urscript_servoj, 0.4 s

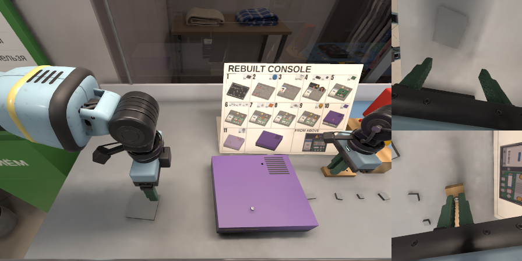R joints 120 69 -122 99 -90 67 -61, 451 -440 27, 0 0 -100, 100 1 0, 8. L joints 120 31 -105 122 91 -77 1, 374 100 111, 0 0 -100, 100 1 0, 85. Torso joints 457. Base. Head 0 47. Camera 161 0 522, 68 0 -74, 0 -100 0
servoj([2.0989, 1.2044, -2.1294, 1.7349, -1.5698, 1.1676, -1.0676]) # right
rq_move(236) # right
servoj([2.0892, 0.5426, -1.8328, 2.1360, 1.5937, -1.3488, 0.0109]) # left
rq_move(57) # left
set_torso([0.457])
set_base([0.000, 0.000, 0.0000])
set_head([0.0008, 0.8290])

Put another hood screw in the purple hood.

servoj([2.1287, 1.2198, -2.1119, 1.7536, -1.5615, 1.2114, -1.0667]) # right
rq_move(255) # right
servoj([2.0893, 0.5432, -1.8328, 2.1373, 1.5933, -1.3487, 0.0116]) # left
